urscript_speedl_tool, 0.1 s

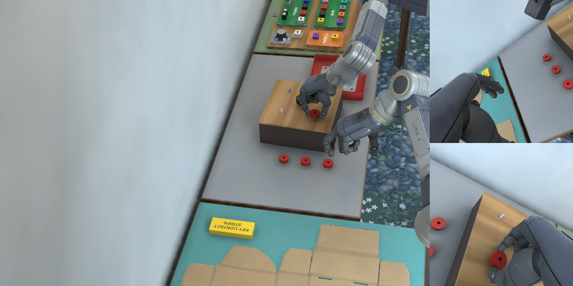R 157 1189 1395, 0 100 0, -84 0 54, 16, tips 16 25 124, 15 67 126, 6 44 63, -10 43 56, -22 42 51. L 219 1097 1136, 0 100 0, 99 0 -17, 84, tips 15 3 125, 24 -96 125, 7 -96 125, -10 -40 66, -21 -39 59. Base. Camera 1288, -7 67 74, 100 10 0

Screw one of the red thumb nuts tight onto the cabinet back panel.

speedl(in_tool([-0.003, -0.008, 0.004, -0.04, -0.01, -2.02]), a=5) # right
rq_move(198) # right
set_thumb([-0.001, 0.016, 0.000]) # right
set_index([0.000, 0.000, 0.000]) # right
set_middle([0.000, -0.010, 0.040]) # right
set_ring([0.000, 0.010, 0.020]) # right
set_little([0.000, 0.010, 0.020]) # right
speedl(in_tool([0.004, 0.001, -0.001, 0.00, 0.00, 0.00]), a=5) # left
rq_move(32) # left
set_thumb([0.000, 0.000, 0.000]) # left
set_index([0.000, 0.000, 0.000]) # left
set_middle([0.000, 0.000, 0.000]) # left
set_ring([0.000, 0.000, 0.000]) # left
set_little([0.000, 0.000, 0.000]) # left
set_base([0.000, 0.000, 0.00])
